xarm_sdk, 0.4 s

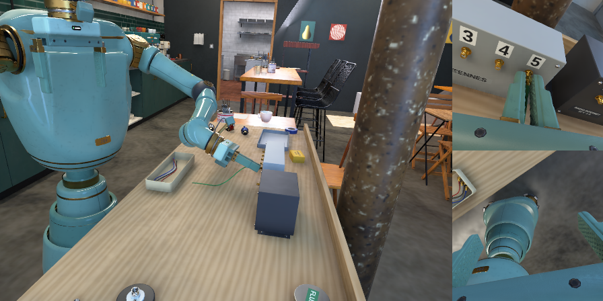R 384 -223 1161, 0 0 -100, 0 -100 0, 110. L 656 126 922, 90 23 -37, 32 -93 20, 7. Base. Camera 947 -591 1255, -45 82 -35, 87 50 5
right.set_servo_cartesian([384.2, -223.4, 1161.4, -180.0, -0.2, 0.0])
right.set_gripper_position(850)
left.set_servo_cartesian([655.8, 125.9, 921.9, 151.6, -65.2, 44.9])
left.set_gripper_position(58)
base.move(0.0, 0.0, 0.0)

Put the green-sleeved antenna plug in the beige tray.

right.set_servo_cartesian([385.0, -223.6, 1161.2, -180.0, -0.1, 0.0])
left.set_servo_cartesian([656.2, 126.9, 920.6, 102.1, -26.7, 84.0])
left.set_gripper_position(37)
base.move(0.2, -0.1, 0.0)
